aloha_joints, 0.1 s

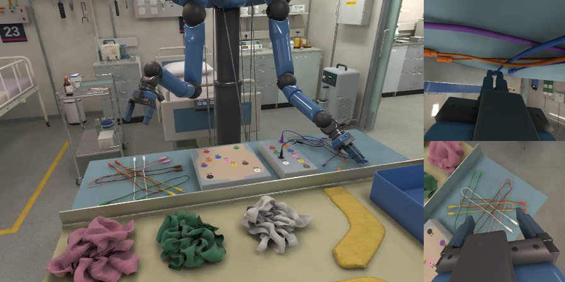R joints 42 3 122 0 -88 0, 431 -531 223, 45 -40 -80, -67 -74 0, 94. L joints 8 14 63 -39 -32 -130, 654 376 29, 68 44 -58, -54 84 -1, 10. Torso joints 805. Base. Camera 1573 -434 630, -89 17 -42, 20 98 -3
[0.148, 0.245, 1.103, -0.683, -0.550, -2.275, 0.11, 0.733, 0.055, 2.131, -0.001, -1.540, -0.003, 1.00, 0.805, 0.000, 0.000, 0.000]

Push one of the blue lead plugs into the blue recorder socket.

[0.139, 0.226, 1.261, -0.530, -0.721, -2.377, 0.00, 0.734, 0.055, 2.131, 0.000, -1.540, -0.003, 1.00, 0.805, 0.000, 0.000, 0.000]
